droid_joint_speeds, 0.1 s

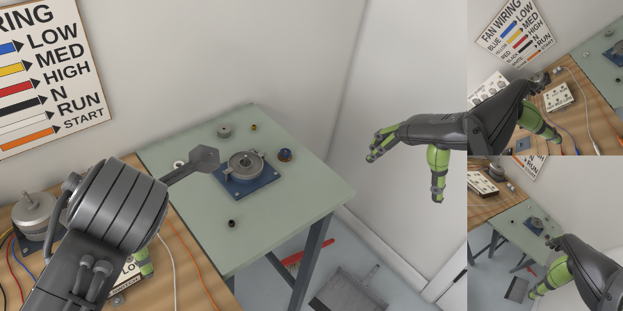R joints 13 66 22 121 69 -99 20, 394 -415 254, 0 0 -100, 100 0 0, 96, tips 15 -12 123, 21 106 124, 4 106 125, -13 107 122, -28 104 102. L joints 83 9 -63 82 44 -97 59, 578 -7 260, 0 0 -100, -100 0 0, 96, tips 15 12 123, 21 -106 124, 4 -106 125, -13 -107 122, -28 -104 102. Torso joints 431. Base. Camera 278 54 693, 53 -46 -71, -65 -76 0

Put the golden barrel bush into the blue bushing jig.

[0.01, 0.00, -0.01, -0.01, 0.00, 0.00, 0.00, 0.00, 0.000, 0.000, 0.000, 0.000, 0.000, 0.000, 0.000, -0.020, 0.000, 0.000, 0.000, 0.000, 0.000, 0.000, 0.000, 0.00, -0.01, 0.00, -0.01, 0.00, 0.01, -0.01, 0.00, 0.000, 0.000, 0.000, 0.000, 0.000, 0.000, 0.000, 0.000, 0.000, 0.000, 0.000, 0.000, 0.000, 0.000, 0.000, 0.000, 0.000, 0.000, 0.00]
